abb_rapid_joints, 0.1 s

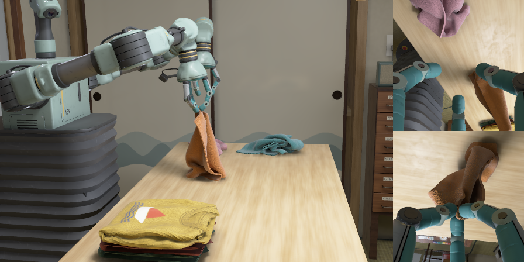R joints 107 7 -87 85 -122 116 152, 513 39 1060, 17 0 -99, 37 93 6, 4, tips 0 -11 144, 8 5 144, -9 4 143. L joints 105 60 -80 94 -122 133 -1, 471 349 1075, 0 -17 -99, 99 15 -2, 50, tips 0 33 146, 29 -17 147, -28 -16 147. Torso joints 323. Base. Camera 804 -1415 1290, -20 96 -20, 98 19 -3
T_ROB_R: MoveAbsJ [107.1,6.6,-86.9,84.7,-121.7,115.9,152.0], vmax, fine, tool0;
T_ROB_R: g_MoveTo 4.1;
T_ROB_R: Set_thumb [0.0,-10.7,143.8];
T_ROB_R: Set_index [8.0,4.8,143.5];
T_ROB_R: Set_middle [-9.4,3.6,142.6];
T_ROB_L: MoveAbsJ [104.7,59.7,-80.4,94.2,-121.8,133.2,-0.7], vmax, fine, tool0;
T_ROB_L: g_MoveTo 50.3;
T_ROB_L: Set_thumb [0.0,33.4,146.5];
T_ROB_L: Set_index [29.0,-16.7,146.7];
T_ROB_L: Set_middle [-28.2,-16.3,146.7];
Set_torso [322.6];
Set_base [0.0,0.0,0.0];

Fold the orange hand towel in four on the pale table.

T_ROB_R: MoveAbsJ [104.6,10.6,-87.8,89.3,-122.6,114.4,152.2], vmax, fine, tool0;
T_ROB_R: g_MoveTo 7.7;
T_ROB_R: Set_thumb [0.0,6.2,133.6];
T_ROB_R: Set_index [-13.2,-7.3,127.1];
T_ROB_R: Set_middle [12.6,-7.0,127.6];
T_ROB_L: MoveAbsJ [104.5,59.6,-80.5,95.5,-122.1,132.6,-1.3], vmax, fine, tool0;
T_ROB_L: g_MoveTo 50.4;
T_ROB_L: Set_thumb [0.0,33.6,146.5];
T_ROB_L: Set_index [28.5,-17.3,146.7];
T_ROB_L: Set_middle [-28.0,-16.3,146.8];
